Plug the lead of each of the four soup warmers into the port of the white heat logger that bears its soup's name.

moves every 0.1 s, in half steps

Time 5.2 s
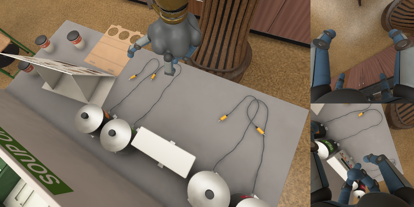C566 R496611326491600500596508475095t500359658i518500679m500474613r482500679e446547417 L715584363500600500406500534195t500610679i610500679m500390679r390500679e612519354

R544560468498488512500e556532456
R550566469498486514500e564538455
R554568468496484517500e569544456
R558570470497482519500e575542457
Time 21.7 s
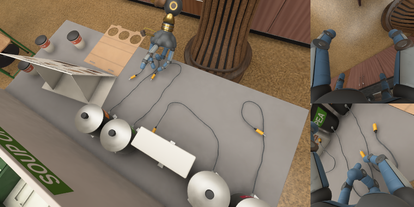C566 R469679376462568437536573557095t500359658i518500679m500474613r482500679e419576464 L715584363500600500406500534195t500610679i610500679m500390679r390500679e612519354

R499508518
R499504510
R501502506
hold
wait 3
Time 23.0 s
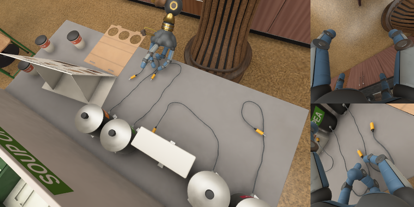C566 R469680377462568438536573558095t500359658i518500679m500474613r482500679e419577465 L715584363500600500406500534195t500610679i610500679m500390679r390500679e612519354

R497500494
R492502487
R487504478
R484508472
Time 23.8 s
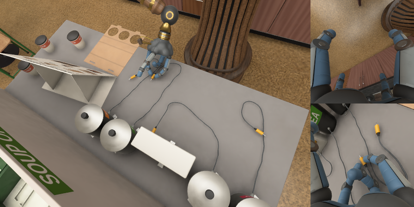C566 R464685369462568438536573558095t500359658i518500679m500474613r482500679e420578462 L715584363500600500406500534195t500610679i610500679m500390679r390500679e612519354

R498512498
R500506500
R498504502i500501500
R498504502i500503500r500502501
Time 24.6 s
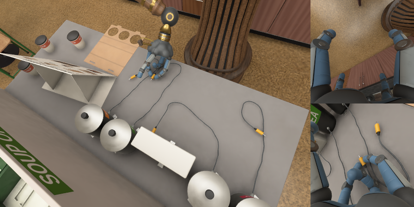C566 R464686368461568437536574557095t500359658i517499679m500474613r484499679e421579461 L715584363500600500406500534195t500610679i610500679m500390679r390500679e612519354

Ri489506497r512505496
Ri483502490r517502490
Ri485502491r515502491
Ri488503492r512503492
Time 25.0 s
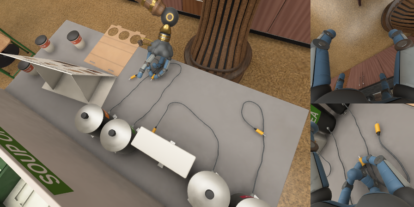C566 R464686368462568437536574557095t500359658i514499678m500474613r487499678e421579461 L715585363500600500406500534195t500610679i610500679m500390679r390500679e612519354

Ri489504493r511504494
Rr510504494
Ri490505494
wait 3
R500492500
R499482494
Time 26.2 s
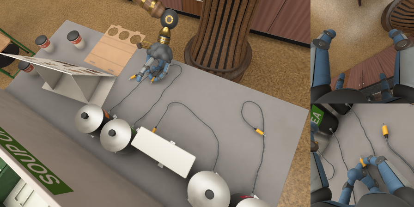C566 R464685362462568438536573558095t500359658i514503678m500474613r487503678e422577458 L715584363500600500406500534195t500610679i610500679m500390679r390500679e612519354

R500508498
Rr511499494
hold
hold
R500500502i508500501r492500501
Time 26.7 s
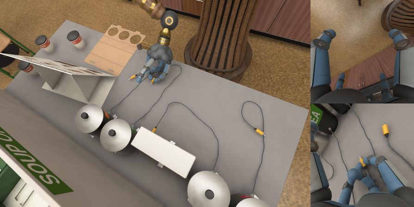C566 R464686362462568438536573558095t500359658i514503677m500474613r487503678e422578458 L715584363500600500406500534195t500610679i610500679m500390679r390500679e612519354

hold
Ri508500500r492500500
Ri508501500r492500500
Rr494501500
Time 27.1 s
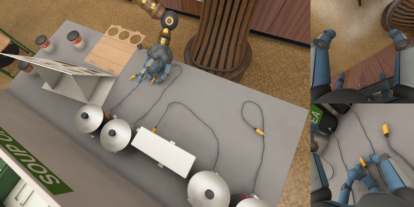C566 R464686362462568438536573558095t500359658i523502677m500474613r478502677e422578458 L715584363500600500406500534195t500610679i610500679m500390679r390500679e612519354

Ri500501500r500501500
Ri495501500r504500500
Ri492501500r508500500
Ri492501500r508501500
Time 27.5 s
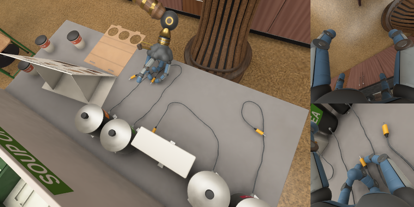C566 R464686362462568438536573558095t500359658i520503677m500474613r480502678e422578458 L715584363500600500406500534195t500610679i610500679m500390679r390500679e612519354

Ri492501499r505500499
Rr502501499
Ri499501499r499501499
R501498504i504501499r497501499
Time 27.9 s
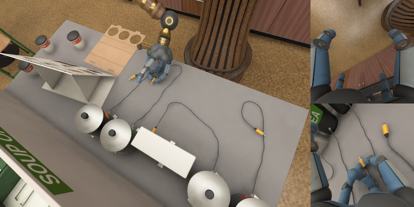C566 R464686362462568438536573558095t500359658i514503677m500474613r484503677e422578458 L715584363500600500406500534195t500610679i610500679m500390679r390500679e612519354

R503492508500502500500i508501500r495501499
R506488513i508501500r495500500
R510494517500502500500i503498502r499498502
R511506519500504500500i498497502r503498502
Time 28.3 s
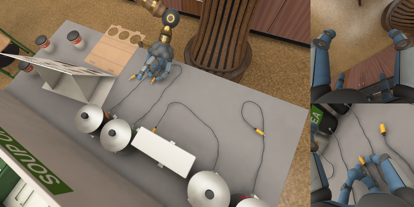C566 R465684364461568438537573557095t500359658i521503677m500474613r479503677e422578458 L715584363500600500406500534195t500610679i610500679m500390679r390500679e612519354

Ri496497501r504498501
Ri497498501r502498501
hold
R501500504r500499500
R501504506i499500500
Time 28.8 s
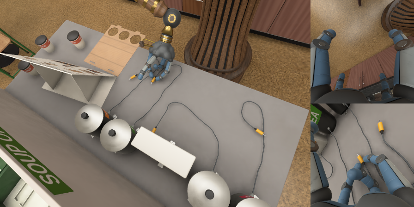C566 R466686366460568439538573557095t500359658i518500679m500474613r482500679e422580459 L715584363500600500406500534195t500610679i610500679m500390679r390500679e612519354

hold
R500504502
Ri500502500
Ri500503500r500501501
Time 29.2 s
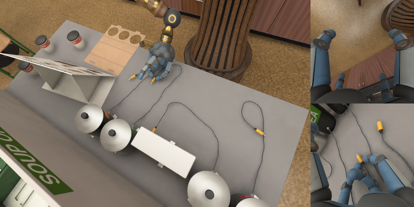C566 R466686366460568439538573557095t500359658i517498679m500474613r483499678e423580459 L715584363500600500406500534195t500610679i610500679m500390679r390500679e612519354

R500502502i500505500r500503502
Ri501507500
Ri501508500r499505502
Ri501508500r497506501
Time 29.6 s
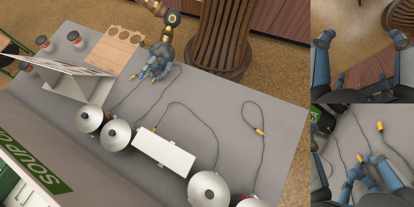C566 R466686366460568439538573557095t500359658i517500678m500474613r484499679e423580459 L715584363500600500406500534195t500610679i610500679m500390679r390500679e612519354

Rr496506501
Ri489503496r513503494
Ri484501490r517501490
Ri486501491r515501491
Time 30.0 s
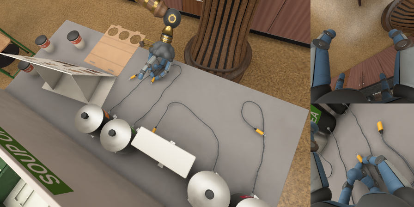C566 R466686366460568439538573557095t500359658i513501677m500474613r488500677e423580459 L715585363500600500406500534195t500610679i610500679m500390679r390500679e612519354

Ri490502494r509501495
Ri492503495r507502496
hold
Ri493503496r506502496
Ri494503497r506502497
Rr505502497
Ri495503497
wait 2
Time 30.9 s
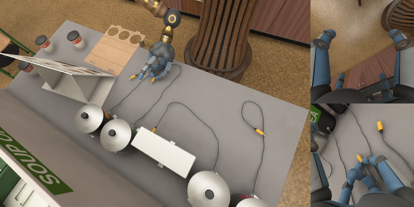C566 R466686366460568439538573557095t500359658i513500676m500474613r488500677e423580459 L715584363500600500406500534195t500610679i610500679m500390679r390500679e612519354

Ri486500493r515500491
Ri484500490r516500490
hold
hold
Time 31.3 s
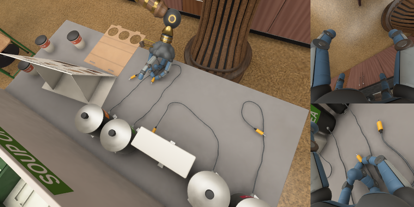C566 R466686366460568439538573557095t500359658i512500676m500474613r489499677e423580459 L715584363500600500406500534195t500610679i610500679m500390679r390500679e612519354

hold
Ri486501490
hold
hold
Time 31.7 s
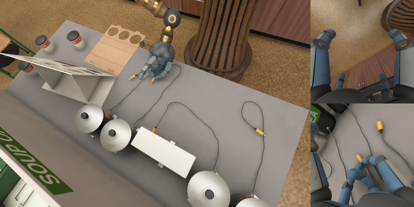C566 R466687366460568439538573557095t500359658i512500675m500474613r489499676e423580459 L715584363500600500406500534195t500610679i610500679m500390679r390500679e612519354

hold
Ri484500490r516501490
hold
hold
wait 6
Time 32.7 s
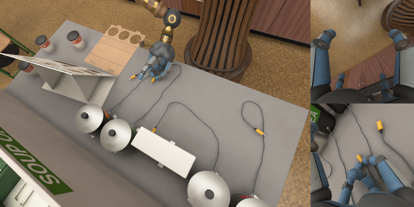C566 R466687366460568439538573557095t500359658i512499676m500474613r489499676e423581459 L715584363500600500406500534195t500610679i610500679m500390679r390500679e612519354

Ri508500501r492500501
hold
hold
Ri508500500r492500500
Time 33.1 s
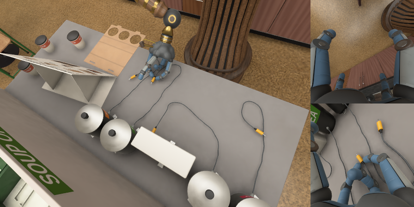C566 R466687366460568439538573557095t500359658i519499676m500474613r483498677e423581459 L715584363500600500406500534195t500610679i610500679m500390679r390500679e612519354

Ri508501500r492501500
Ri506501499r493501500
Ri499500500r500501500
Ri495500500r505501500
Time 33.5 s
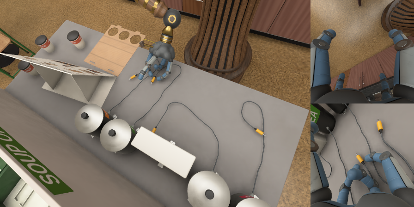C566 R466687366460568439538573557095t500359658i524499675m500474613r477499676e423581459 L715584363500600500406500534195t500610679i610500679m500390679r390500679e612519354

Rr508501500
Rr508501500
Rr508502499
Rr505502499
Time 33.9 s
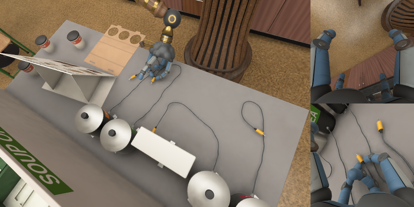C566 R466687366460568439538573557095t500359658i519499675m500474613r487499676e423581459 L715584363500600500406500534195t500610679i610500679m500390679r390500679e612519354

Rr500502499
Rr494502500
Rr492501500
R498500502r492500500
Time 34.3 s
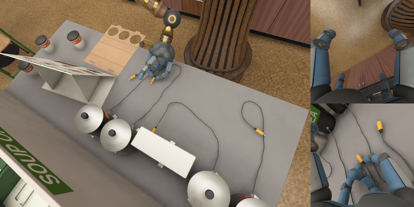C566 R466687366460568439538573557095t500359658i519499675m500474613r483500675e423581459 L715584363500600500406500534195t500610679i610500679m500390679r390500679e612519354

Rr490499502
Rr491499503
Ri501500500r495498504
Ri501501501r504499501
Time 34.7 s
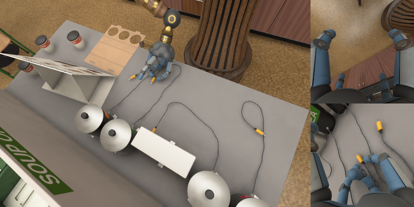C566 R465687366460568439538573557095t500359658i519499675m500474613r475497677e423580459 L715584363500600500406500534195t500610679i610500679m500390679r390500679e612519354

R499496504500494502500i501500500r508501500
R497492508500484502500r508503500
R497492508500482500500i499500501r506503499
R497498506i498500502r502501500
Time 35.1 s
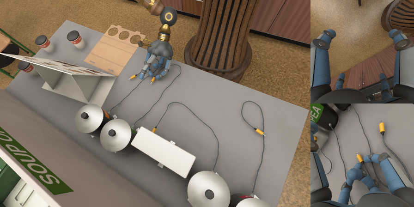C566 R465686367465568436532573560095t500359658i520499675m500474613r483500677e421577461 L715584363500600500406500534195t500610679i610500679m500390679r390500679e612519354

R498504502i496501501r500500501
R500504502i498501502
R500502502500498500500r498500502
Ri500501502r497502503
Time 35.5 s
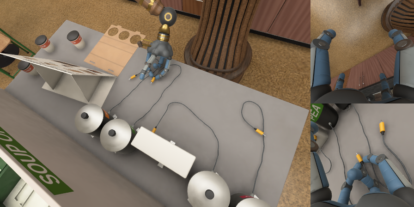C566 R465686367466568435531573561095t500359658i517499678m500474613r484499678e420576461 L715584363500600500406500534195t500610679i610500679m500390679r390500679e612519354

Ri500502502r495503503
Ri501503502r494505503
Ri502504502r493506503
R500504500i484502490r517503490
Rr517502490
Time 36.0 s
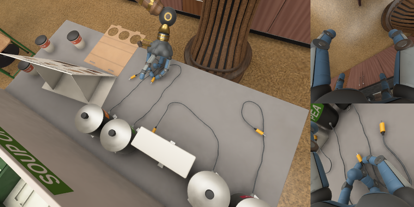C566 R465686367466568435531573561095t500359658i510500675m500474613r489500676e420576461 L715584363500600500406500534195t500610679i610500679m500390679r390500679e612519354

Ri487500492r514502492
Ri490501494
hold
hold
Rr509502495
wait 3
Ri484500489r516500489
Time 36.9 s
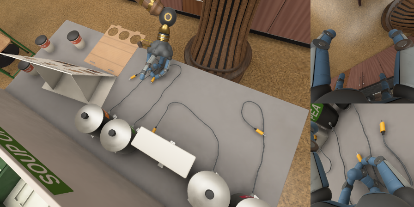C566 R465687367466568435531573561095t500359658i509500675m500474613r489500676e420576461 L715584363500600500406500534195t500610679i610500679m500390679r390500679e612519354

hold
hold
Rr515501490
hold
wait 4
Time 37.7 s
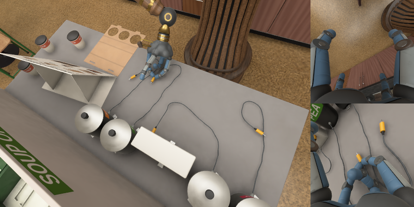C566 R465687367466568435531573561095t500359658i509500675m500474613r490499675e420577461 L715584363500600500406500534195t500610679i610500679m500390679r390500679e612519354

R500484500
R504468497
R512452486
R522444473
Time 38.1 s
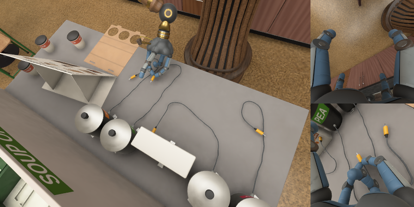C566 R467679365466568435531573561095t500359658i509500675m500474613r490500675e420573460 L714584363500600500406500534195t500610679i610500679m500390679r390500679e612519354

R538442452500502500500
R550446437
R556458425500502500500
R558468423502502500500
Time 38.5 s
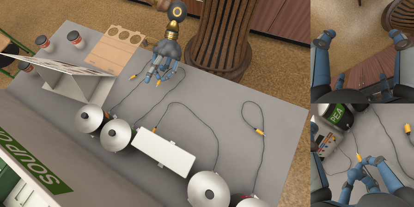C566 R476670353466569436532573560095t500359658i509500675m500474613r490500675e425569447 L715584363500600500406500534195t500610679i610500679m500390679r390500679e612519354

R560476421
R560480421500502500500
R557486419
R557490419500502498500
